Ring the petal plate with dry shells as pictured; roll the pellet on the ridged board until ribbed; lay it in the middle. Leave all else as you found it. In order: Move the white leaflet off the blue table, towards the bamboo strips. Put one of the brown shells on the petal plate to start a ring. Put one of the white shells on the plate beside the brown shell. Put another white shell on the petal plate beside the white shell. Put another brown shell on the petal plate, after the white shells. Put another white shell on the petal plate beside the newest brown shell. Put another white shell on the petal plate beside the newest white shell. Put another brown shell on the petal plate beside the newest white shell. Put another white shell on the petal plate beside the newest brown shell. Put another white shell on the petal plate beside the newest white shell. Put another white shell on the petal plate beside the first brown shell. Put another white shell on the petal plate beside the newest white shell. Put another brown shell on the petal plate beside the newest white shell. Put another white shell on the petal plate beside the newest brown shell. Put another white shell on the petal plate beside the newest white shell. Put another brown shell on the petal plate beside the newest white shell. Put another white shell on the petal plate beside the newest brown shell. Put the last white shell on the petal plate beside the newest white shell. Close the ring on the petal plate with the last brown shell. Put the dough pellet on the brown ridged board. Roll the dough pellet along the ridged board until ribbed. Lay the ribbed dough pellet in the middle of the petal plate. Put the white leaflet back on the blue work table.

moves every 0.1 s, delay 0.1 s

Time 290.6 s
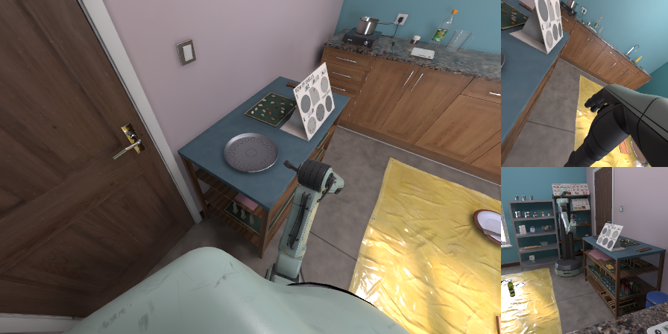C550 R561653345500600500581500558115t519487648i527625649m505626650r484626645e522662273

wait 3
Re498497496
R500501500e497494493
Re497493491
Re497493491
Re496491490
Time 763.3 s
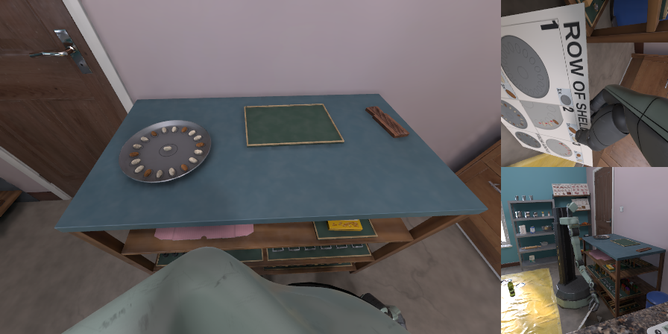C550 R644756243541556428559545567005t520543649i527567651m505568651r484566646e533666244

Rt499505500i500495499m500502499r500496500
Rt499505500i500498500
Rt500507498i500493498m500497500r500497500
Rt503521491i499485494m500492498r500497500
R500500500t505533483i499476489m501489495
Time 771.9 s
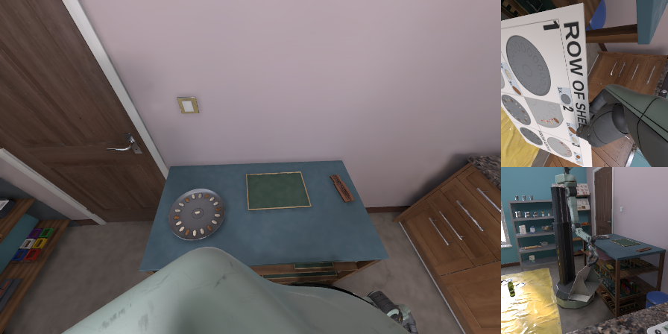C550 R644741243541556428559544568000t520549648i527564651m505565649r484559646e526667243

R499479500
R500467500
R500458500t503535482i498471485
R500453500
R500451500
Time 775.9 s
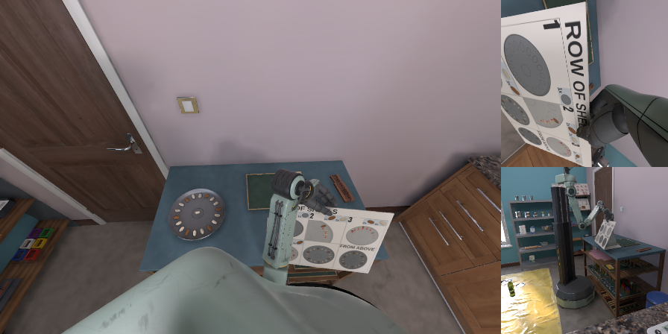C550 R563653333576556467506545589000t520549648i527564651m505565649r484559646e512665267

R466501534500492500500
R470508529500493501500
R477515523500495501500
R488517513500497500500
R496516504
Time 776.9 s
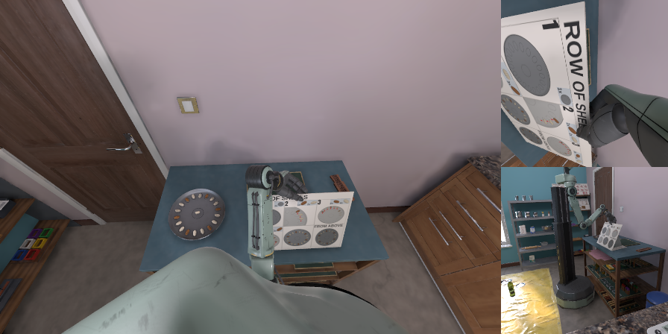C550 R547665349580555477494545589000t520549648i527564651m505565649r484559646e508665266

R500507499
R500504499t503534483i498471485
hold
R500501500
hold
R500499500
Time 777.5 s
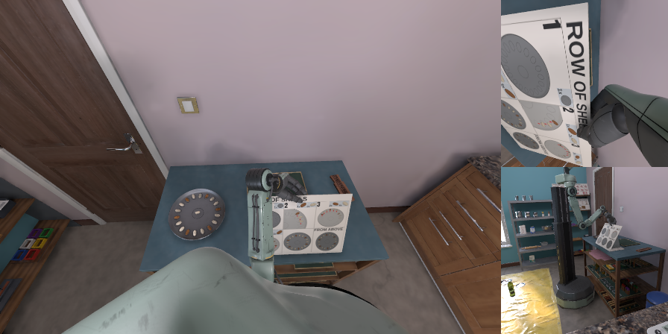C550 R547667349580556477494545589000t519549648i527563650m505565649r484559646e508665265

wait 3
R500500500t504530487i499475488m501493497
Rt501513496i499489496m500497499
Rt500499500i501500500m499500500
Ri501501500m500501500r500501500
Rr500502500
Rt500500499i500501499m501501499
Rt500499499i500502499m500502499r500503500
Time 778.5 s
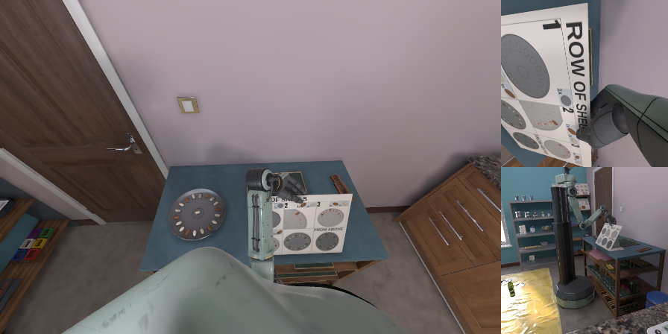C550 R547667349580555477494545589001t519546648i527566651m505567650r484561646e508665265

Rt500494500i499507500m500507500r500507500
Rt500490500i499511499m500510500r500513500
Rt500488501i500512500m500511501r500517500
Rt500492501i500507500r500510500
Rt500496500m500502500r500506500
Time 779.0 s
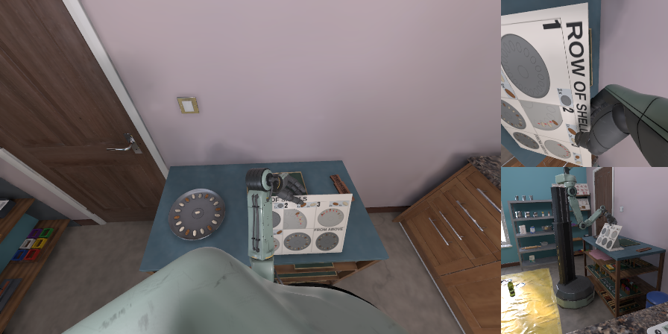C550 R547668349580555477494545589025t519534649i527578650m505579650r484577646e508665265

Rt501500500m500499500
R495496501t500497500i500503500m500502500r500504500
R489492503t500494500i501506500m500506500r500507500
R480485506t500492500i501507500m500508500r500508500
R472478508i500505500
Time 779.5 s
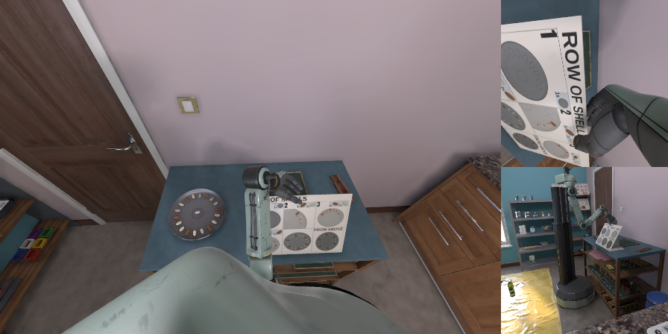C550 R542664351580555477494545589036t519529649i527584650m505584650r484585646e507664269

R470472507501500500500
R472468505503500500500
R481464497508500499500
R492460488512500497500
R499461483514501497500
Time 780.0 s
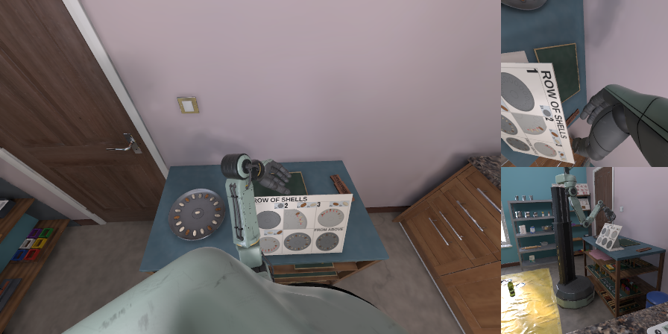C550 R530645351581556485494534594041t519526649i527586650m505587650r484587646e501661275

R502464483514501497500
R502472487510500498500
R501481492506500498500
R501490497503501498500
R500497499501501499500
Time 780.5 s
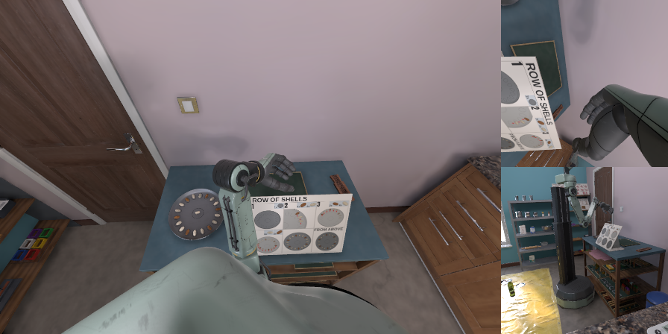C550 R530632345583555494495517598042t519526649i527586650m505587650r484587646e500662274

hold
hold
hold
hold
hold
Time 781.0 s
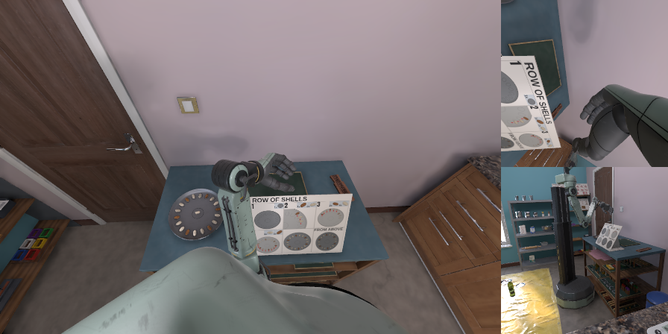C550 R530632345583555494496517598042t519526649i527586650m505587650r484587646e499662274

hold
hold
hold
hold
hold
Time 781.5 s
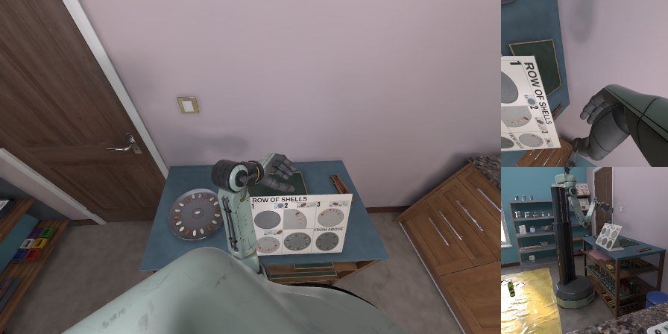C550 R530632345583555494496517598042t519526649i527586650m505587650r484587646e499662274

done
